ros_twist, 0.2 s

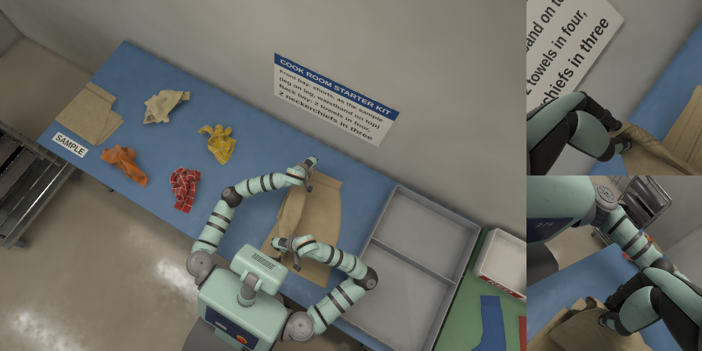R 357 -8 179, -5 0 -100, -11 99 0, 0, tips 11 25 104, 18 37 104, 3 39 105. L 756 51 132, 25 3 -97, -96 14 -24, 0, tips 14 -24 104, 18 -37 104, 4 -34 103. Base. Camera 132 -111 1707, 28 19 -94, 51 -86 -2

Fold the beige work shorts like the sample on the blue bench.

right_twist: {linear: {x: 0.007, y: -0.065, z: -0.061}, angular: {x: -0.01, y: 0.03, z: 0.02}}
right_gripper: {position: 0.000}
right_thumb: {thumb_x: 0.000, thumb_y: 0.000, thumb_z: 0.000}
right_index: {index_x: 0.000, index_y: 0.000, index_z: 0.000}
right_middle: {middle_x: 0.000, middle_y: 0.000, middle_z: 0.000}
left_twist: {linear: {x: 0.001, y: -0.041, z: -0.038}, angular: {x: 0.09, y: -0.04, z: 0.00}}
left_gripper: {position: 0.000}
left_thumb: {thumb_x: 0.000, thumb_y: 0.000, thumb_z: 0.000}
left_index: {index_x: 0.000, index_y: 0.000, index_z: 0.000}
left_middle: {middle_x: 0.000, middle_y: 0.000, middle_z: 0.000}
cmd_vel: {linear: {x: 0.000, y: 0.000}, angular: {z: 0.00}}
